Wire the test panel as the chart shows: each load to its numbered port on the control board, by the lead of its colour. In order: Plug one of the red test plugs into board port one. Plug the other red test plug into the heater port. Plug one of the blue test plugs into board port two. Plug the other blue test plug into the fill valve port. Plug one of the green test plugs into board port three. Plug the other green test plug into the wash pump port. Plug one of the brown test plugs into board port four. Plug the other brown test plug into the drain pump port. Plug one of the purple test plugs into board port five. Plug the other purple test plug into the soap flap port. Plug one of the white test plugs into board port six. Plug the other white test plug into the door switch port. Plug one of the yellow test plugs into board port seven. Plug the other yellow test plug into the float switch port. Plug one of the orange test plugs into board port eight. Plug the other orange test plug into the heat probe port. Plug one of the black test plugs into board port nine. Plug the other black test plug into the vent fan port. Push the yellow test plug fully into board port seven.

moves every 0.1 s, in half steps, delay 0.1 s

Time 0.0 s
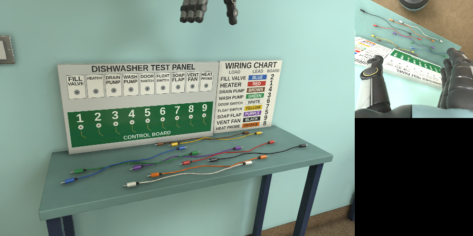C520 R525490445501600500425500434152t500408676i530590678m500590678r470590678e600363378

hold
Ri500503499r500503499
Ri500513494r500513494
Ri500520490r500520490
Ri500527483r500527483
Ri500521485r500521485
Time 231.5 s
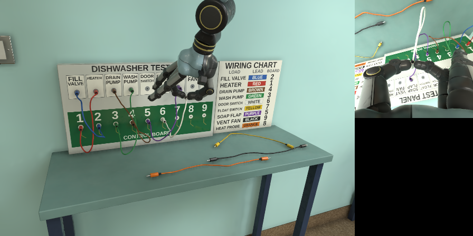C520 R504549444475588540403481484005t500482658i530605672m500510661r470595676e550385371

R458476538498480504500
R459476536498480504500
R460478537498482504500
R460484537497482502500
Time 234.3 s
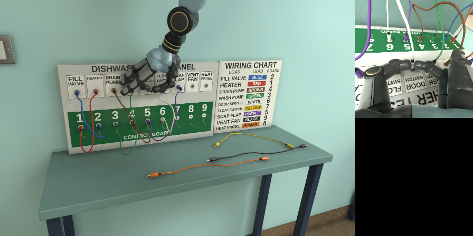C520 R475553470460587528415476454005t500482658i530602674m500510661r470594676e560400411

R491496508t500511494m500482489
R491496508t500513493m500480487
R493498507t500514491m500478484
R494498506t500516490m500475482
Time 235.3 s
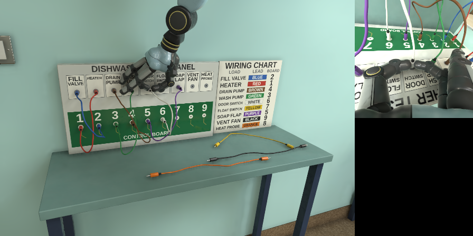C520 R474553471460588528415476454005t500482658i530600675m500510661r470594676e560400412

R499502491504500502500
R503508482505502504500t500498500m500501500
R504510476507502503500t500504499i500518487m500494497r500530481
R504512481507500503500t500505498i500519486m500492496r500527484
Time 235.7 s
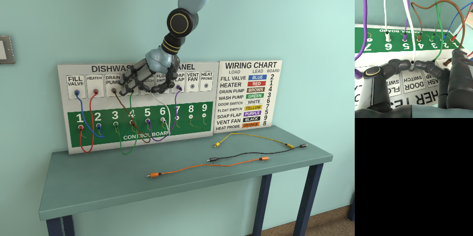C520 R475554468459586531415476454005t500481658i530606672m500510661r470602673e554399405

R501510487507500503500t500506498i500513491m500493496r500516490
Rt500506497i500502498m500493496r500499500
R500502500t500504498m500496498r500499500
R499498503t500504498m500495498r500498501
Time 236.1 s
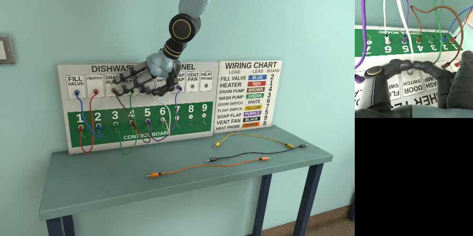C520 R475556466458584533415476453000t500484658i530616664m500506659r470616663e551400401

R499498506t500505498i500498502m500494497r500497502
R498496508i500495504m500493497r500495504
R497496511t500506497i500493505m500492496r500494504
R496496517i500496503r500494504
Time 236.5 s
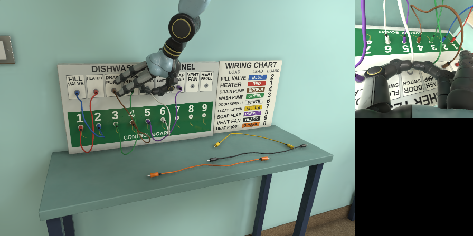C520 R475555467458584533415476453000t500484658i530612667m500506659r470612666e551400401

R495496522t500507497i500497502m500491495
R493494523m500490495
R494494525t500508496i500499500m500489494
hold
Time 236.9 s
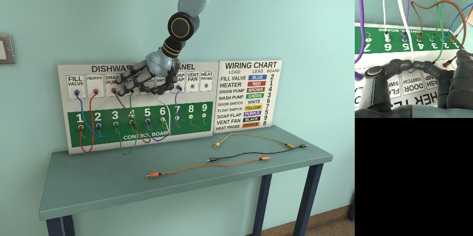C520 R474555469458584533415476453000t500484658i530609669m500506659r470609669e552400403

Rt500509495i500499500m500488493
Rm500487493
hold
Rt500510494i500499501m500485492r500498501
R497500511
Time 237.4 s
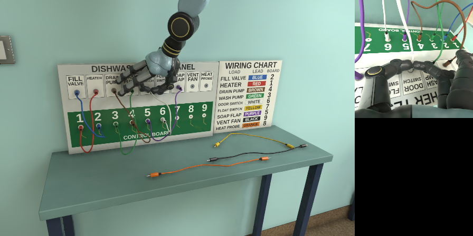C520 R474555469458584533415476453000t500484658i530608669m500507659r470608669e552400403

R500502504t500511494i500498501m500484491r500498502
R500502500
R502502499t500511493i500498501m500484490r500498501
R502500499t500507495i500504498m500491494r500503498
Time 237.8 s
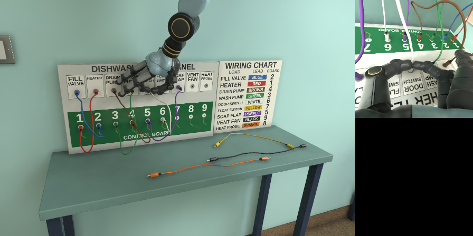C520 R474555468458584533415476453000t500485658i530606670m500506659r470606671e551400402

R503500498t500498498i500512493m500505499r500513491
Rt500492500i500515489m500514501r500516489
Rt500491501i500513490m500516502r500514489
Rt500493501i500505496
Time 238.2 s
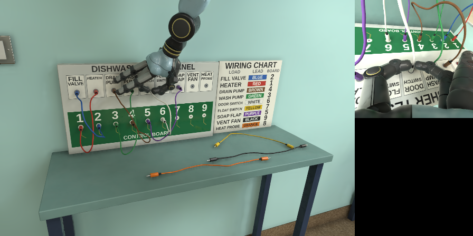C520 R475555468458584533415476453015t500479658i530619662m500517660r470622660e551400402

Ri500505496m500505500
Ri500503497m500501500r500503497
R502496499
R504492495i500503497
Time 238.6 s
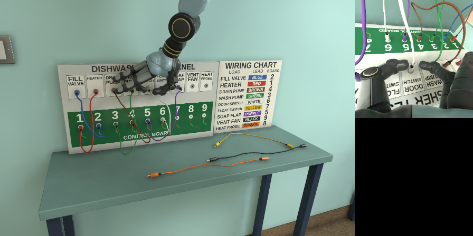C520 R475555468458584533415476453023t500476658i530622660m500522660r470622659e551400402

R509482487
R513468483
R519456474500498500500
R530448465499494498500
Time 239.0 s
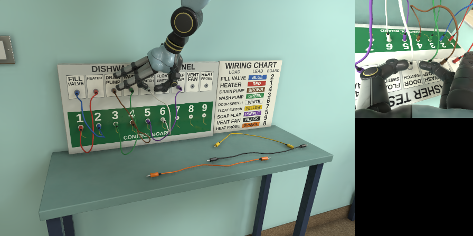C520 R477549464457584533415476452024t500476658i530622659m500522660r470622659e555394398

R543456456498488497500
R555474449498480497500
R566500444497470495500
R575524439497464495500
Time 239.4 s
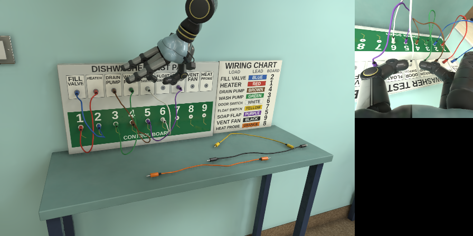C520 R488543453455585527422478441023t500476658i530622659m500522660r470622659e568385399

R580540443496462493500
R577550449496460493500
R575554458497458492500
R565550471497462492500
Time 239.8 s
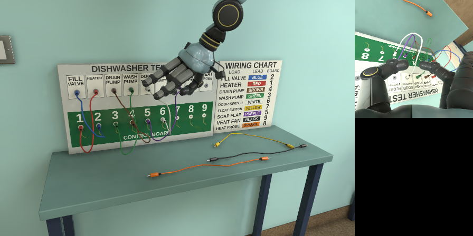C520 R504552442454588513441480422023t500476658i530622659m500522660r470622659e580386411

R549542488497468495500
R539536499497474495500
R536534505498476497500
R535532504498476497500
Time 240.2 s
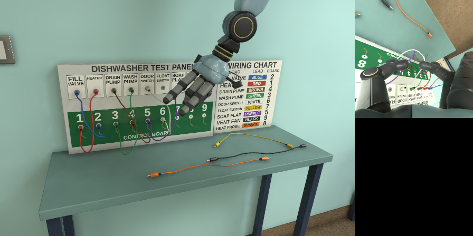C520 R513559441456590503458482411023t500476658i530622659m500522660r470622659e593393426

R532532506500476496500
R528530515500478496500e596566581
R524528520501480497500e595572575
R523528521499480498500e588572565
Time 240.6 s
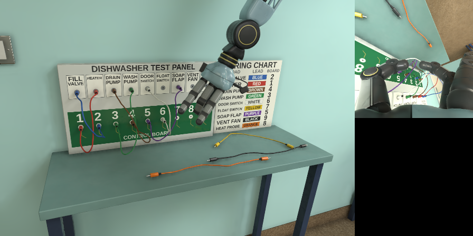C520 R519566443459591496472483405023t500476658i530622659m500522660r470622659e612406442

R524526523501480497500
R523526521500480496500e563562543
R523528521500480496500e555560539
R529536534501474497500e561572540
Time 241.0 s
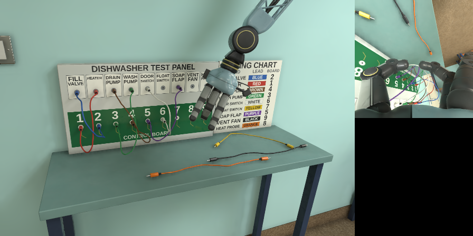C520 R524571448462592490487484402023t500476658i530622659m500522660r470622659e626419452

R534546547502466496500
R538550552503462493500
R543556560505456492500
R548564569506450494500
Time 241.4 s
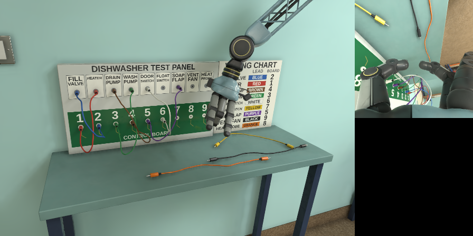C520 R532581459470594483514486402023t500476658i530622659m500522660r470622659e639439460

R545566571506452494500
R538560564506460494500
R524546549507472496500
R512534535505482497500
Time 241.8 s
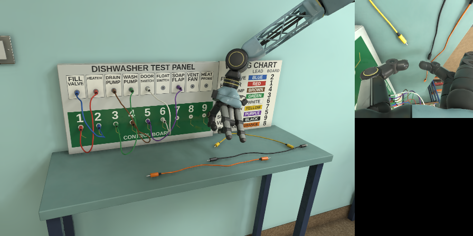C520 R540594472478595478542488410023t500476658i530622659m500522660r470622659e644457464

R506522525503490498500
R500514514
R498506508
hold
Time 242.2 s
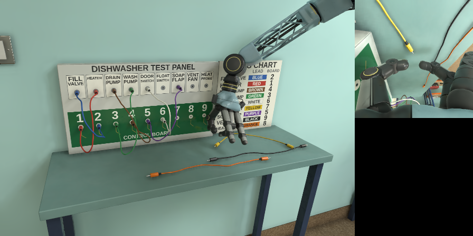C520 R541597476480595478546489412023t500476658i530622659m500522660r470622659e643460465

hold
R500500500
R501508502499500506500
R505518504496500512500
R511532510491500523500
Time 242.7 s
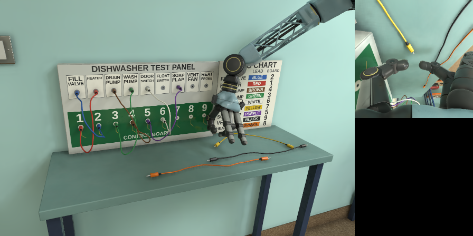C520 R541598476479595478546490412023t500476658i530622659m500522660r470622659e644461465

R513542513489500528500
R514544510491500527500
R507536507492500521500
R504530502
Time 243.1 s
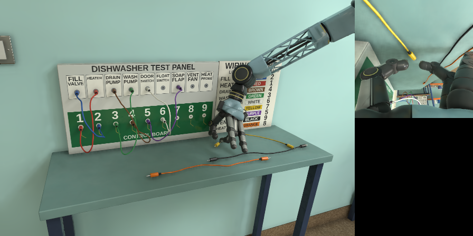C520 R543606478462588471548492413023t500476658i530622659m500522660r470622659e660483463

R503524501t500502500i500503498m500498500r500503497
R500516500t500505500m500495500
R500510500m500495500
Rm500495500r500503497
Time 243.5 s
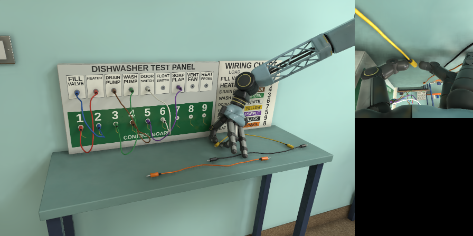C520 R543610479459586470548492413018t500478657i530625657m500519660r470622660e661487463

Rt500502501m500495500
Rt500502501m500495500
Rt500502501m500495500
Rt500503501m500495500
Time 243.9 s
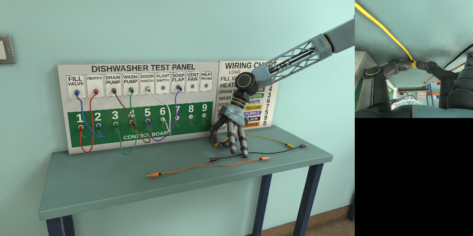C520 R543610479459586470548493413010t500481657i530625656m500514660r470621660e661486463

Rt500501500i500498502m500495497r500503497
Rt500507496i500494505m500486490r500500499
Rt500512493i500493506m500477484r500497503
Rt500514492i500493506m500477483r500494505
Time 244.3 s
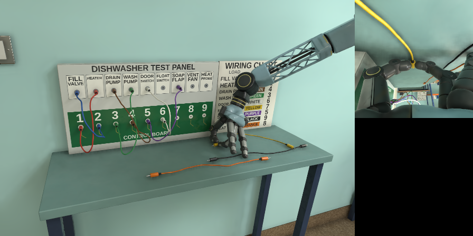C520 R543610479459586470548492413006t500482656i530624657m500512660r470618663e660486463

Rt500515492i500493506m500475483r500494504
R501500497i500493506r500493505
R501494497t500515492r500495504e514504496
R499482498i500492506r500493504e514496496
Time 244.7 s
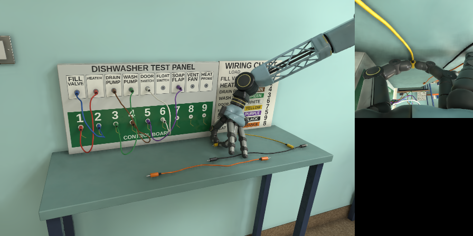C520 R543610478460586469548491413006t500483657i530622659m500512660r470611668e661487463

R499470498i500492506m500474482r500496502e514480496
R501452497501500502500t500514492i500492506m500476483r500499500e512462497
R502446492t500510494i500492505m500481487r500504498e517462497
R502460496t500507496i500492505m500486491r500504498e514474496
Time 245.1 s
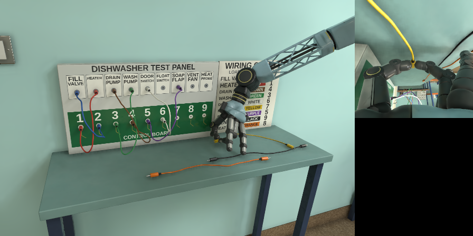C520 R543602478459586470548492413006t500483657i530613666m500512661r470601674e664480462

R501484497t500506497i500492505m500488492r500504497e506492498
Ri500492505r500502498
Ri500492505r500503498
Ri500492504
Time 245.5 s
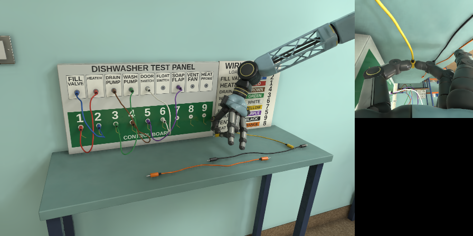C520 R543599478459586470549492413006t500482657i530603673m500511660r470601674e664479462

hold
R502500499500502500500
R504498495500506500500i500497501m500488493r500504497
R507494493499516498500
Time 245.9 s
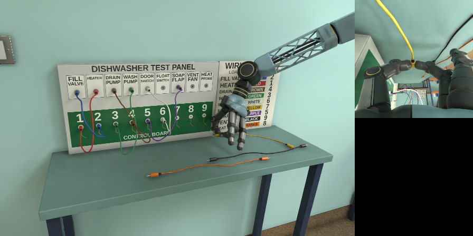C520 R543599477459586470548492413006t500482657i530596676m500511660r470604673e664479462

R510490494496528498500
R511482498496542498500t500508496m500487492
R514478503495556496500t500509495m500484490
R514474508494562494500t500511494i500501500m500482488
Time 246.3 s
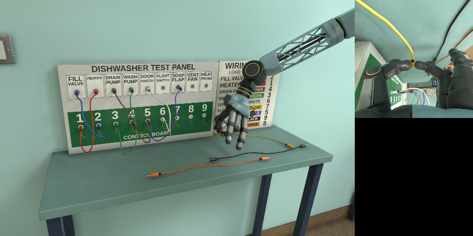C520 R545597476455586476530490405006t500482657i530594676m500511660r470602674e667472461

R513476509493562497500t500513493m500479487
R510476512493560497500t500515491m500476483
R510476512493558497500t500516490m500475482
R509476514494558499500t500517490i500499500m500473482
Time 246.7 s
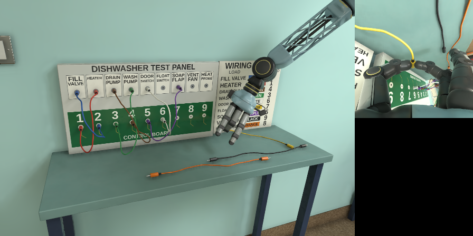C520 R548592479451587494485485402005t500483658i530595676m500511660r470602674e659449459

R507476512493558500500
R506476513493558500500
R504476514493558500500
R493478511496556500500e375432463
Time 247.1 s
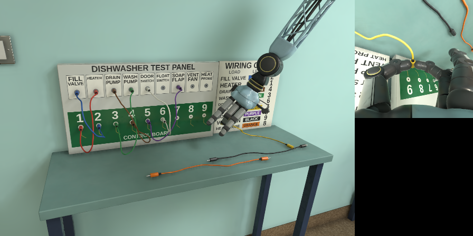C520 R550587482452587512441479422005t500483658i530594676m500511661r470602674e630422454

R474482504496550500500e381450464
R451486498496544500500e377464466
R423492487497530499500e369476469
R401500477499516498500e365490467
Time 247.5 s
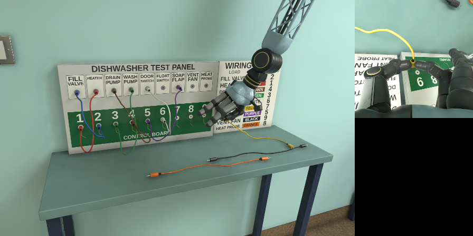C520 R543583483458587524418475448005t500483658i530594676m500511661r470602674e606414447

R386506473501506497500e370500466
R385508471e381508464
R394508475e396510466
R409506479500500500500e414512469
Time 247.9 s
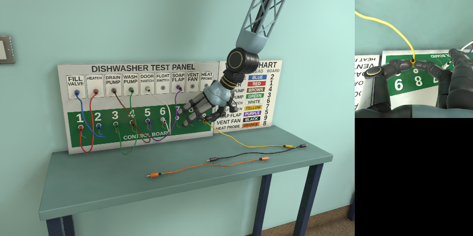C520 R521584478460588526416476452005t500483658i530594676m500511661r470602674e583415440

R429506488t500517488m500474481
R451506493t500516490m500476484
R471504499t500513492i500498501m500481488r500505497
R487502501t500509495i500496502m500487492r500504498
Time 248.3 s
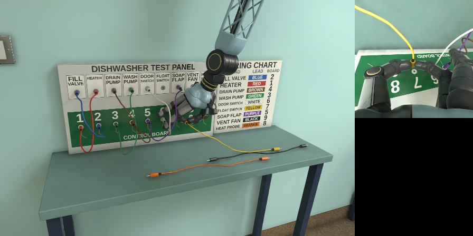C520 R507586476460588526416476452005t500483658i530594676m500511661r470602674e573417437

R494502502i500498501r500504497
Ri500501500r500503498
Ri500502499r500502499
Ri500502499r500498501
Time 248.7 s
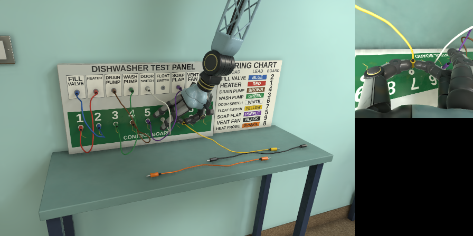C520 R506586476460588526416476452005t500483658i530593677m500511661r470607671e572418436

R500498500t500509494r500499500
R498496508
R497492514499500498500r500498501
R496494517r500495502
R495496515
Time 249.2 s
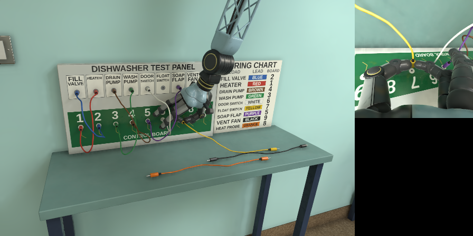C520 R505585478460588526416476452005t500483658i530594677m500511661r470604672e572418437

R494500513498500501500t500510494m500485491r500496502
R494502513t500512493m500482489r500495502
R496502512t500514491m500480486
R495500510497500499500t500515490m500477484
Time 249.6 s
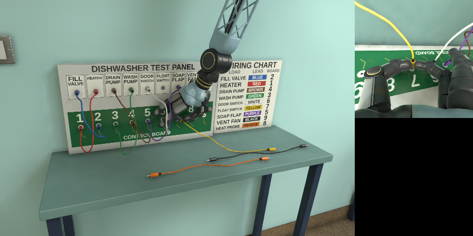C520 R504585480460588526416476452005t500483658i530594677m500511661r470597675e572419437

R495500510t500517489m500475482
R493498511t500518488m500474481
R491496513
R489496512
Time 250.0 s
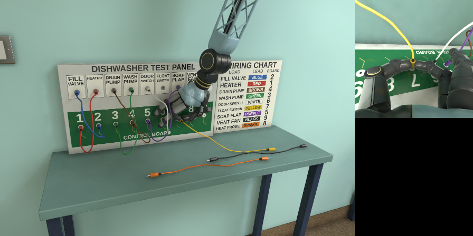C520 R504585481461588527416477452005t500483658i530594677m500511661r470595676e571419436

R490498511
R493498511t500518489m500472479
hold
hold
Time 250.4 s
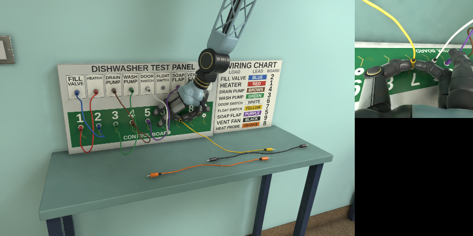C520 R503585482461588527415477452005t500483658i530594677m500511661r470595676e570419436

hold
R494500506t500519488
R495500503t500515491i500506497m500477484r500504498
R498500497497500502500t500507495i500519490m500491492r500512494
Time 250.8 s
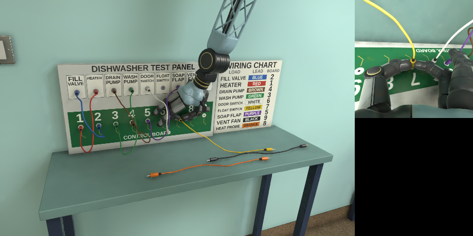C520 R503585482461588528416477452005t500483659i530594676m500511662r470595676e570419436

R498502489498502504500t500499499i500522487m500504498r500524485
R502508480500502504500t500497499i500520486m500508498r500517490
R507514474502502503500t500504498i500514489m500495497r500517488
R508516479504504502500t500511495i500503497m500483492r500504497
